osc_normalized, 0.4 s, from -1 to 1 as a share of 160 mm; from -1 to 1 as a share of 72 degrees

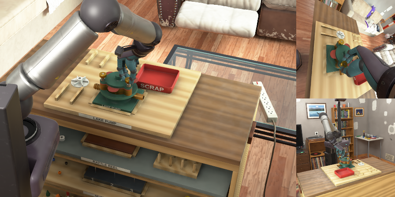R 470 -271 136, -7 -7 -100, 73 67 -10, 19, tips 16 29 124, 23 62 125, 6 64 125, -10 42 56, -22 42 51. Camera -941 -431 1107, 80 5 -60, 9 -100 3

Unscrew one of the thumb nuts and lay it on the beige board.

[0.001, -0.001, -0.002, -0.004, 0.001, 0.701, 0.91, -0.011, -0.004, 0.000, 0.000, 0.000, 0.000, 0.000, 0.000, 0.000, 0.000, 0.000, 0.000, 0.000, 0.000, 0.000]
